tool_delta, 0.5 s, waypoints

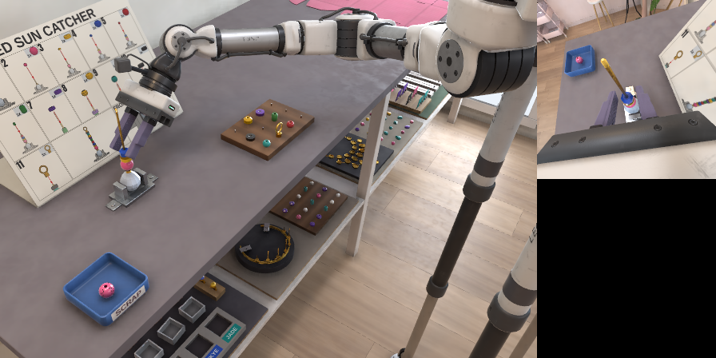R -258 585 766, -43 67 -61, -81 1 59, 33. Camera 696, 2 65 76, 100 -3 0

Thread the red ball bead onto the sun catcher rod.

R482499473500500500500
